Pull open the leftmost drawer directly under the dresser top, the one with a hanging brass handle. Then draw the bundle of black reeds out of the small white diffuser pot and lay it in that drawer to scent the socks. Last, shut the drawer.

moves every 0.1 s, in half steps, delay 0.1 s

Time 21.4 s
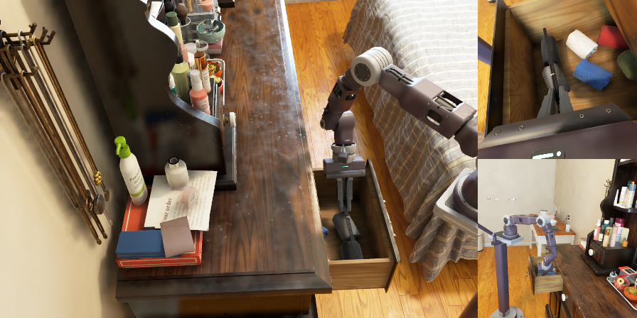C547 R564774448501585448400500498011e570658464

hold
R500500500
hold
hold
R500500500500500500511
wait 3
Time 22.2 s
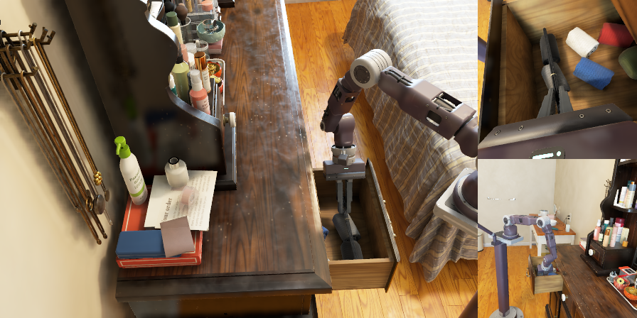C547 R564775448501586448400500498011e570659464

hold
hold
R500492500
R499476501
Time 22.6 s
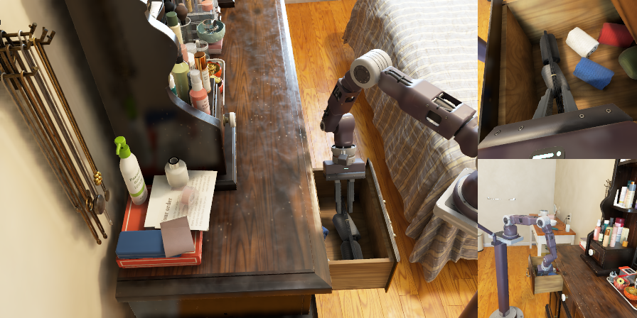C547 R564775448501585448400500498022e570659464

R501454501499502501500
R504434499497504506500
R511420497493510510500
R520410495488518517500
